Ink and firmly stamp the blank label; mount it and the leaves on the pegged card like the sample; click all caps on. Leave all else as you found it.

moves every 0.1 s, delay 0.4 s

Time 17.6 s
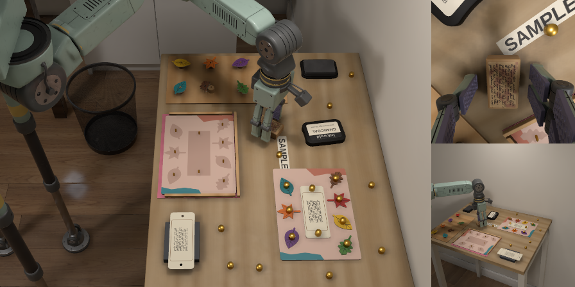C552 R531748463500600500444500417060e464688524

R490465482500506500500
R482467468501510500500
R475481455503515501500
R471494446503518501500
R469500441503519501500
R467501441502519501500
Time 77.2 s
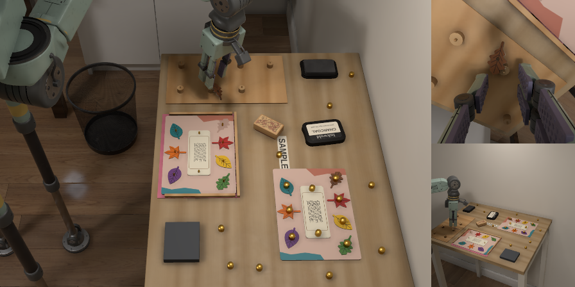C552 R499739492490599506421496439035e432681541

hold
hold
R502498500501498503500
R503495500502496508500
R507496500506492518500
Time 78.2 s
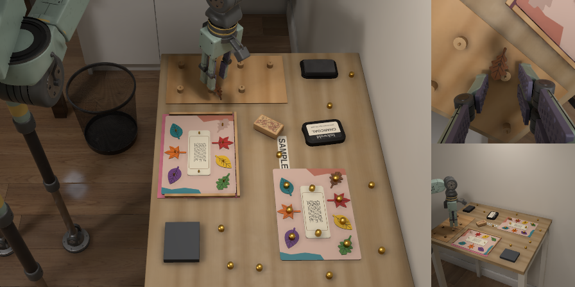C552 R501740492487599503425492435035e434682541

R500505500
R500502500
hold
hold
R497506501499500498500
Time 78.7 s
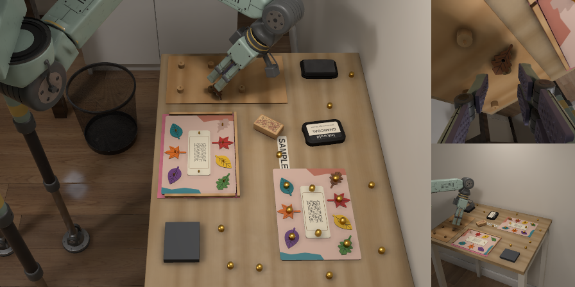C552 R504741492451586513441478422035e456680528

R494512502499501497500
R492514503499501497500
R494511502
R496508501
R497506501
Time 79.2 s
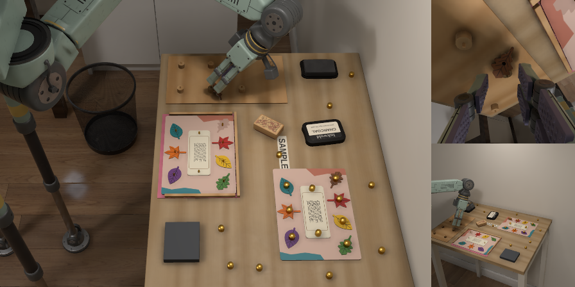C552 R504743493452587513441479422035e455680528

hold
hold
hold
R500500499500500500489
hold
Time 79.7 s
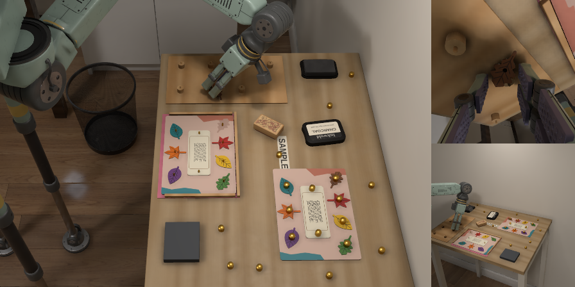C552 R501748494454588513440479423035e452682531

R500500500
hold
R500500500500500500495
hold
R500499500
R500496500
R500494500
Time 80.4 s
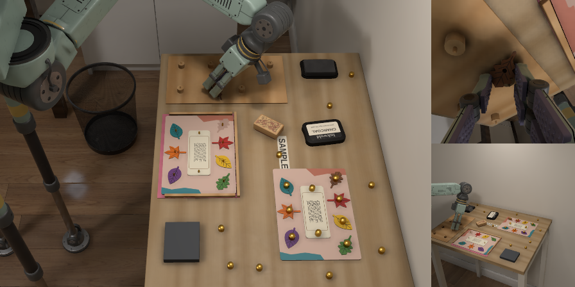C552 R501748493454588513440479423026e452682531

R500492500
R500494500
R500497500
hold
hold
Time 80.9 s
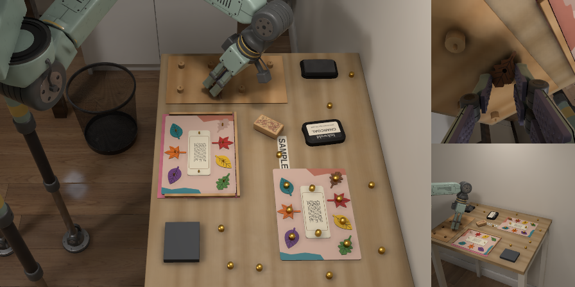C552 R501747493454588513440479423026e452681531

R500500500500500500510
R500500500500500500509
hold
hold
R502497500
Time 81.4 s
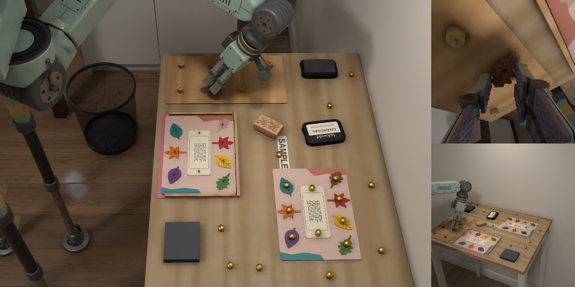C552 R501745493454588513440479423027e452680531

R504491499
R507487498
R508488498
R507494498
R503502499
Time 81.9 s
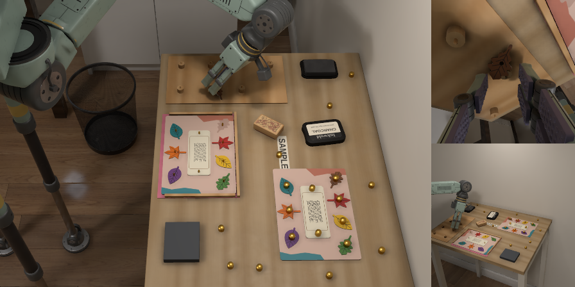C552 R501745493454588513440479423036e452680531

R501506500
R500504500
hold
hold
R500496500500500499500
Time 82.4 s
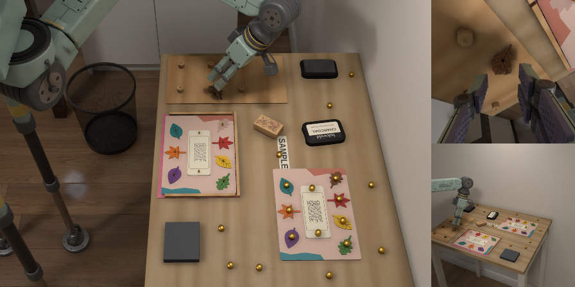C552 R504741492454588513440479423036e454679529

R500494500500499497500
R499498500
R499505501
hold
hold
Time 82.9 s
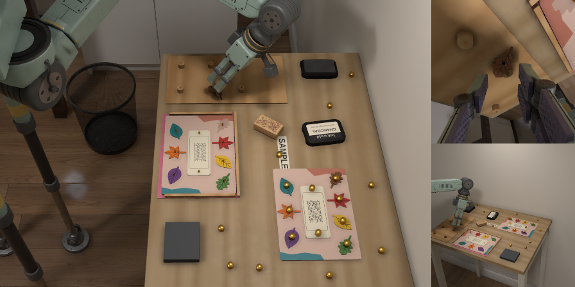C552 R504741492454588513440479423036e454679529

R500500500
hold
R500502500
R497506501
R494511502500501500500
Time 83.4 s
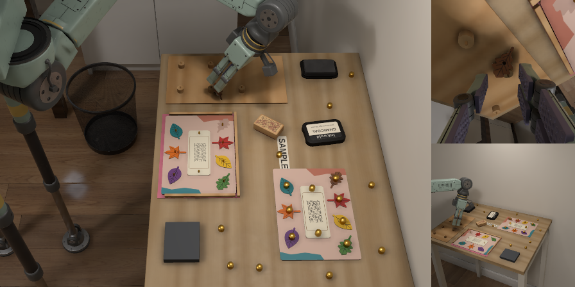C552 R504742493456589512440481423036e453679530

R493513502
R494511501
R496508501
R497505501
R499503501
hold
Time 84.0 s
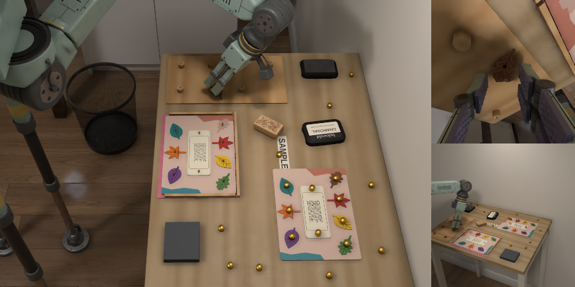C552 R503745493456589512439481423036e452680531

R500500500
hold
hold
hold
R500500500500500500488
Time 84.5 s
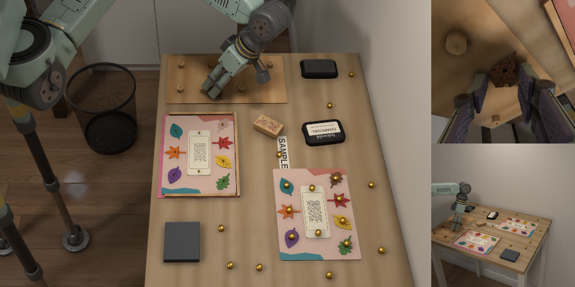C552 R501748494456589512439481423036e451682532

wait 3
R500500500500500501496
hold
R500499500500500500500
R500496500
R500494500
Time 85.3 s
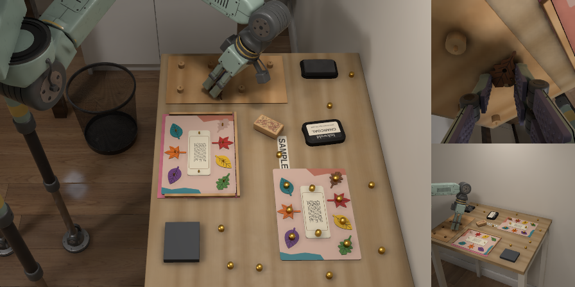C552 R501748494456589513439481423026e451681532

R500493500
R500494500
hold
R500499500
hold
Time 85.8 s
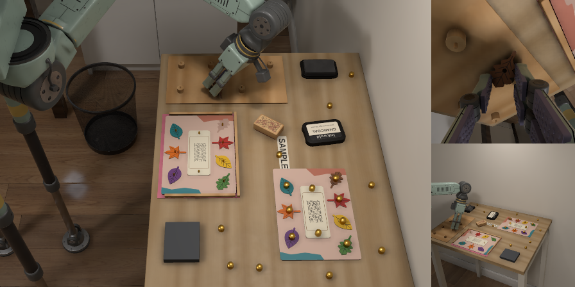C552 R501747494456589513439481423026e451681532

hold
R500492498500501499500
R501486495498504498500
R502487487494513495500
R503493479491522491500
R504498471489530487500
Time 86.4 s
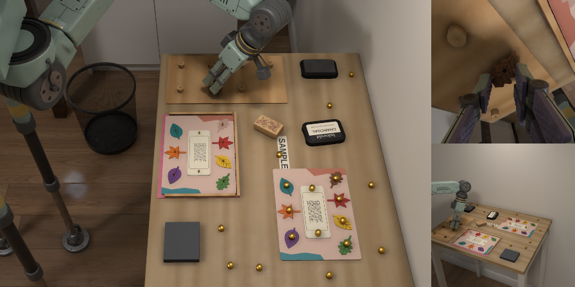C552 R501745494456589513439481423026e451680532

R505500467489534485500
R505500466491536485500
R505501467493535485500
R504507472495530487500
R503512480498521491500
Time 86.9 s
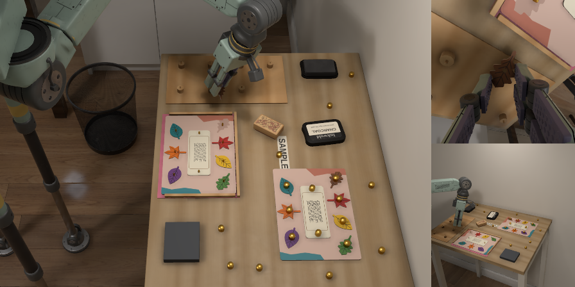C552 R502740485471595513417482447026e448679533

R502513489499512495500
R501511496
R500507499499501500500
hold
hold
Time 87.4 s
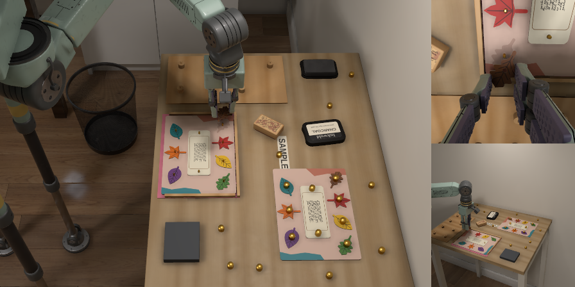C552 R504743470502599510400502501026e448685535

hold
R500503501
R500506501
R500507501
R500505501
hold
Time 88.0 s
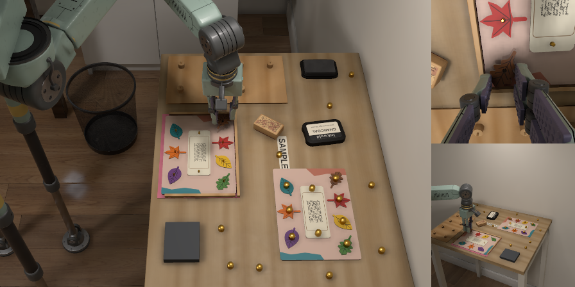C552 R504746468504600509400503506026e448687535

hold
hold
R500500500500500500510
R500500500500500500508
hold
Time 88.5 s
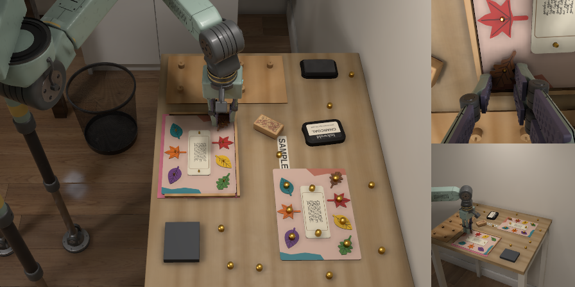C552 R504749469503600509400503505026e448688536

hold
R502495498
R505485496
R515479488499500500500
R530479477497500501500
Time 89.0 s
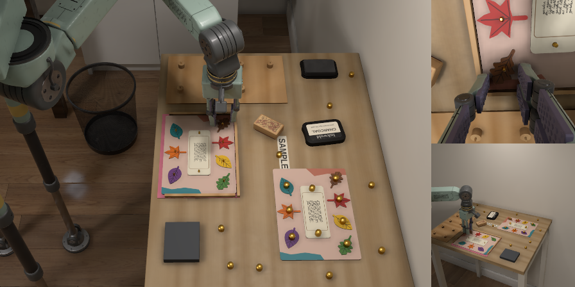C552 R504749469503600509400503505034e448688536

R544485466496500501500
R551494460496500502500
R550500461496500501500
R544504465496500501500
R532507475497500500500
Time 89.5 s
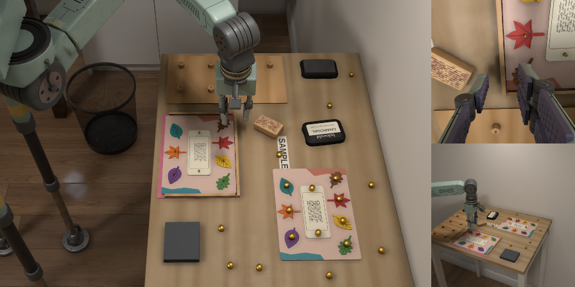C552 R511741464503600507400503505034e454685531

R516511488
R505510497
R501506499
R500502500
hold
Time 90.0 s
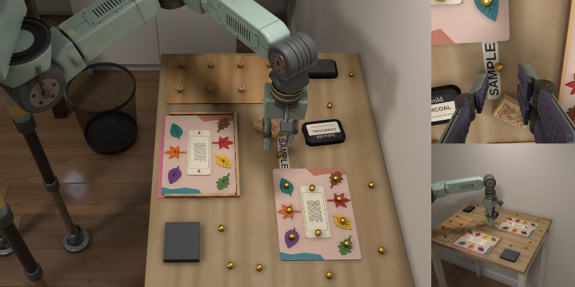C552 R534741445499600501400499505034e475687512

hold
hold
R500500501500500500490
hold
R500500501
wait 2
